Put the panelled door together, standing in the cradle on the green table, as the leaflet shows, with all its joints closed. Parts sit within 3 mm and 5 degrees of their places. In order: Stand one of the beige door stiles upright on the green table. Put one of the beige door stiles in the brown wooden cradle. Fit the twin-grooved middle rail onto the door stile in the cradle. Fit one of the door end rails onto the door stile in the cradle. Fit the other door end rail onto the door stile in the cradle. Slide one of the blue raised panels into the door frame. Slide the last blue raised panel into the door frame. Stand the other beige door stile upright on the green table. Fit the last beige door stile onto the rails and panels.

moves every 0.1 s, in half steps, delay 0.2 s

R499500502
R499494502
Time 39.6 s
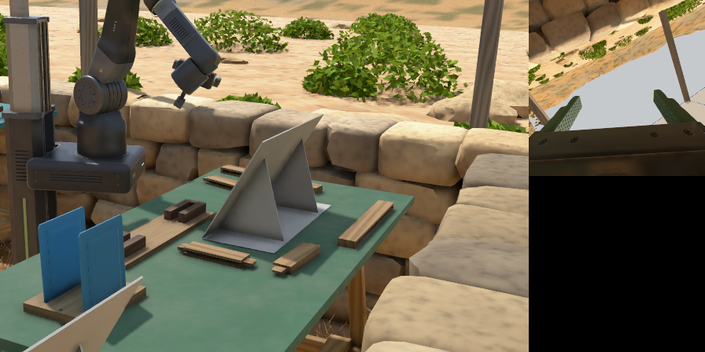C516 R456570770505507600406466507110e414485742

R499480502e497482501
R497462501e497464501
R497454501e497456501
R499452502e496456502
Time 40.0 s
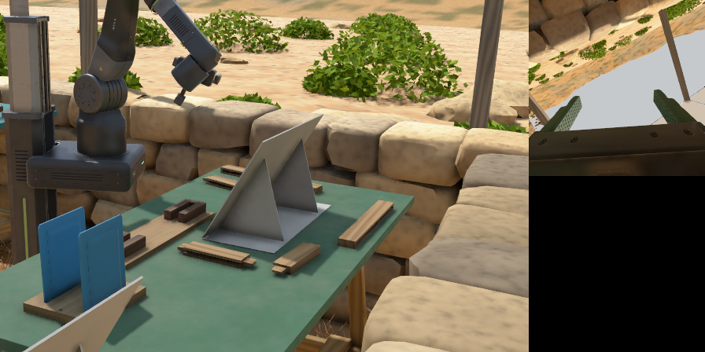C516 R456565770504507600406466507110e413481743

R500456500e500458500
R500470500e510462494
R499488502e511480493
R499498502
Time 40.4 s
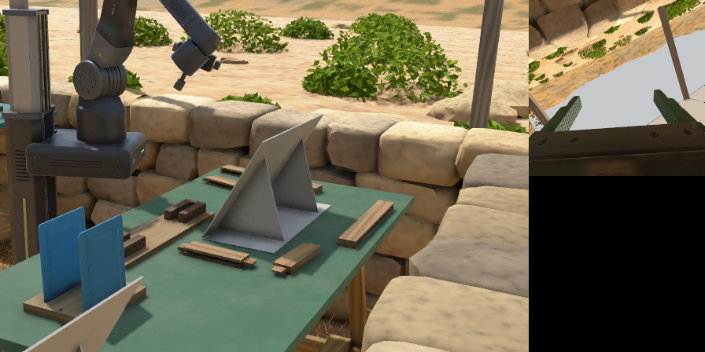C516 R456556770505507600406466507110e414472742

hold
hold
hold
B500499499
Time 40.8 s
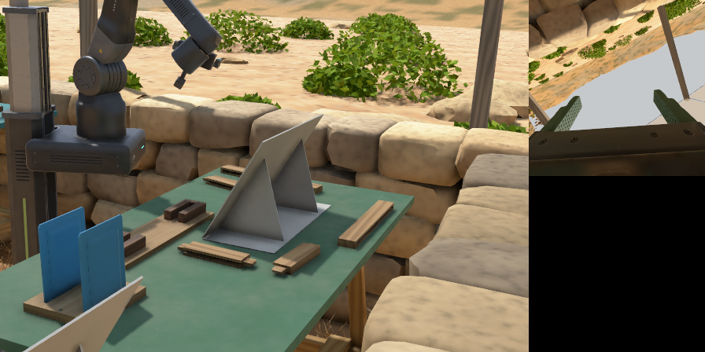C516 R456556770504507600406466507110e414471742

B504494492
B512484480
B519472466
B525462454
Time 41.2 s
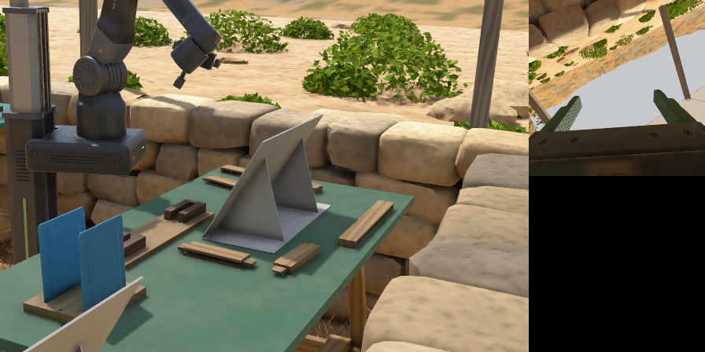C516 R457556766507507599406466509110e416471738

B529455446
B532451441
B532450439
B531452441
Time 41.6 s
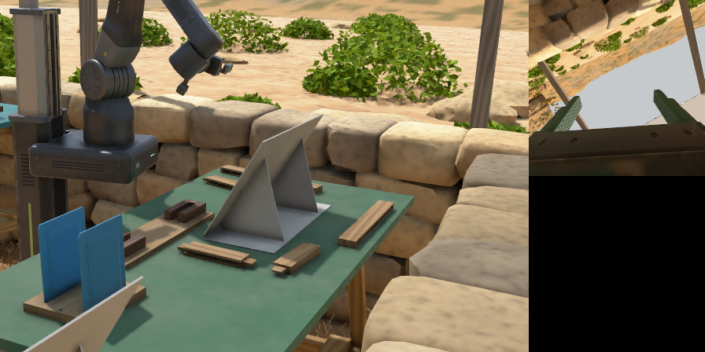C516 R469556731523507597409466524110e423471711

B528457447
B523465456
B517474468
B510486482
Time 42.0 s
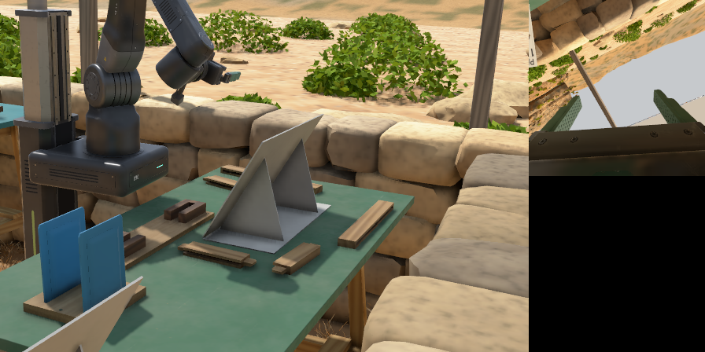C516 R474556694539507592414466538110e425471683

hold
hold
hold
hold
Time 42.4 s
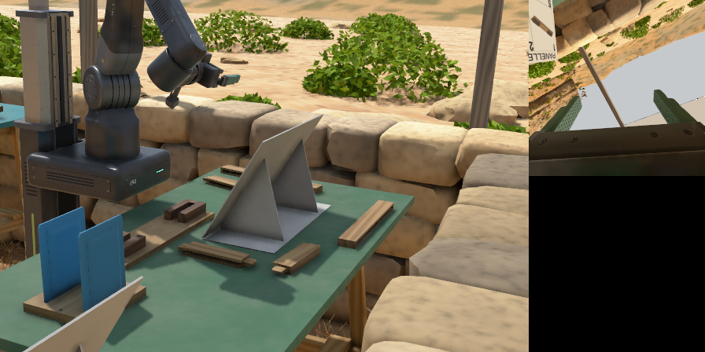C516 R474556688541507591415466541110e425471678

hold
hold
hold
R516512500491498504462
R538526499481496510500
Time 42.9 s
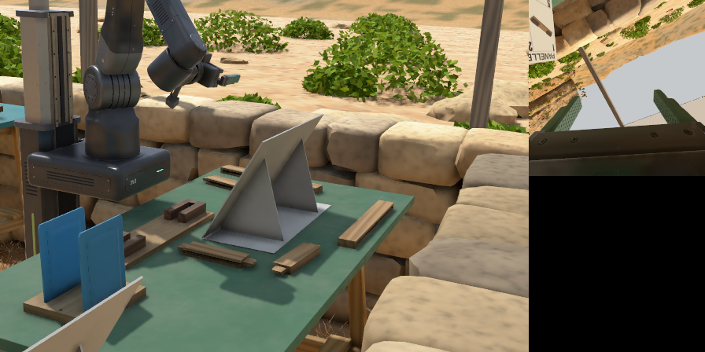C516 R474556688541507591415466541110e425471677

R564534493470492515500
R586538487463490516500
R603534481460492514500
R611526476460492509500
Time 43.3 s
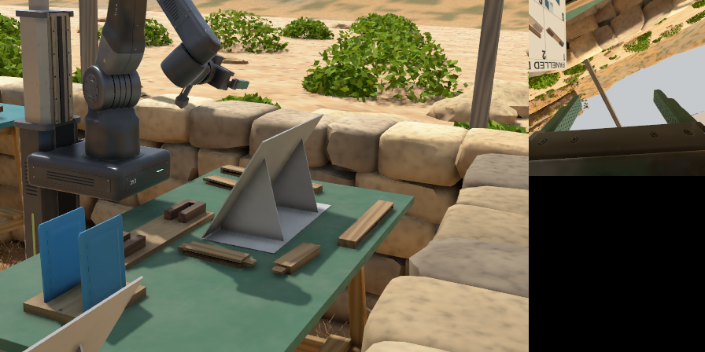C516 R484562687535525590416466543103e430472679

R612522474465492505500
R614522473469494501500
R614526473472496496500
R612532474476496493500
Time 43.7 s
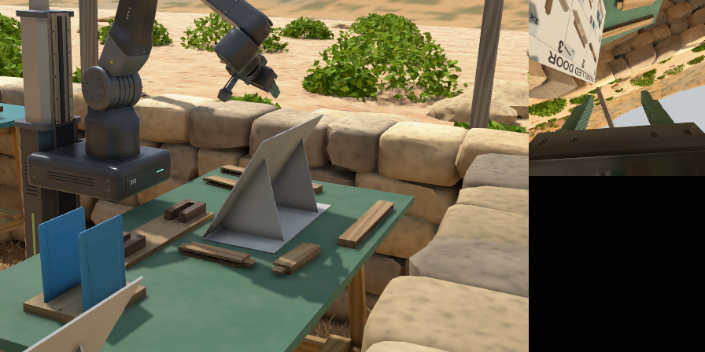C516 R509568681527551582415473545072e442476680

R608540477479496493500
R604552479482498492500
R598564482487498490500
R590576487489498491500
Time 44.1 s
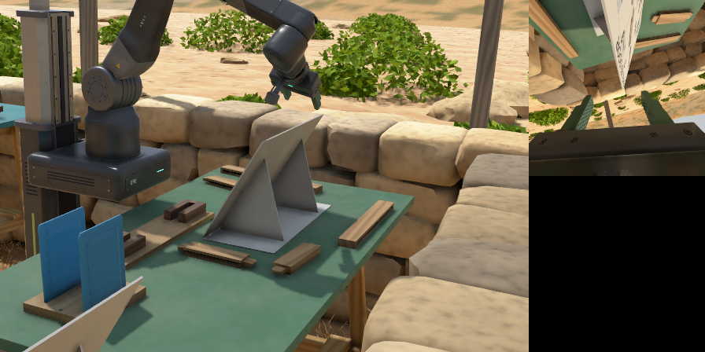C516 R534576676526563573412484545072e458485677

R581586491489498491500
R572592495492498491500
R564600497493500492500
R556604500494500494500
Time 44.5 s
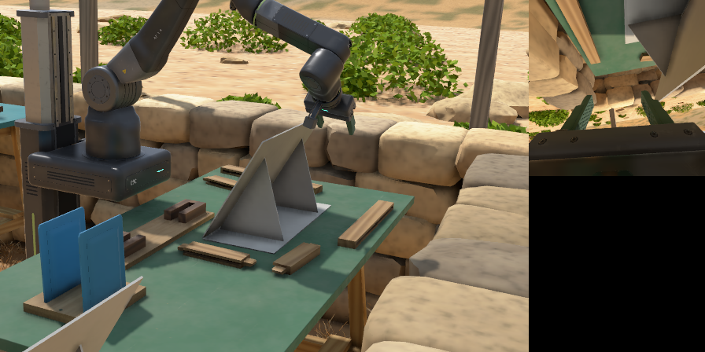C516 R553594673528568568410493544072e475499673

R549608503496500495500
R543610506498500496500
R535604507498500496500
R528594507
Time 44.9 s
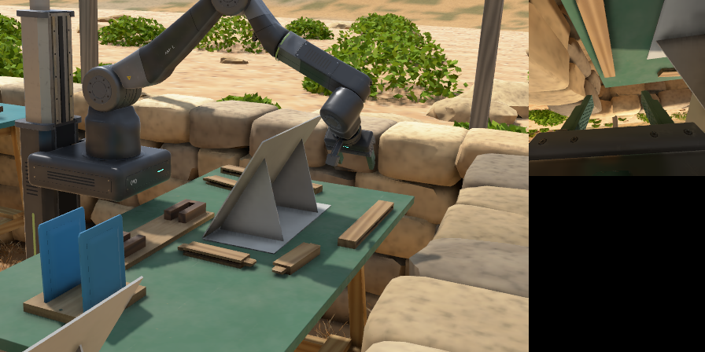C516 R566617674530569566410498543072e489517671

R520570505499500497500
R512546503
R503522502
hold
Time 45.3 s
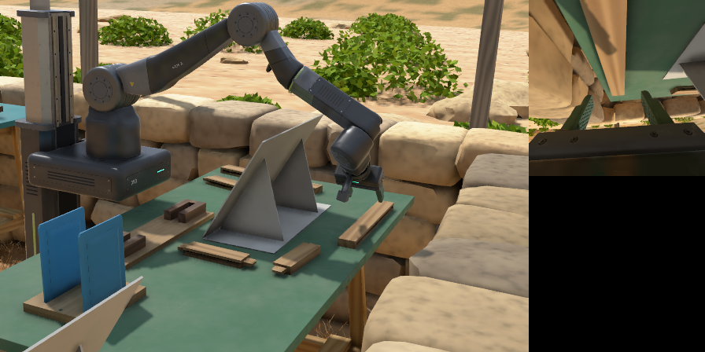C516 R572635675531569566409500542072e496530670

hold
hold
hold
hold
